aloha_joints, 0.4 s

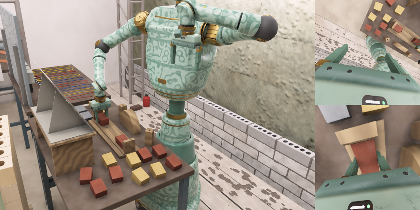R joints 42 54 -88 94 72 -65 -6, 328 -312 50, -1 0 -100, -96 26 1, 50. L joints 117 65 -92 130 153 -122 108, 317 263 504, 0 0 -100, 0 -100 0, 110. Torso joints 472. Base. Camera 1200 895 800, -69 -60 -41, -67 75 2
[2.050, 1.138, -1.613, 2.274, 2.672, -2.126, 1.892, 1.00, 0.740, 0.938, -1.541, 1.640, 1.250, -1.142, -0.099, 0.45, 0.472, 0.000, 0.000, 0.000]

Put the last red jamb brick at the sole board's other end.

[2.049, 1.138, -1.614, 2.274, 2.672, -2.126, 1.892, 1.00, 0.729, 0.927, -1.542, 1.613, 1.242, -1.120, -0.116, 0.59, 0.472, 0.000, 0.000, 0.000]
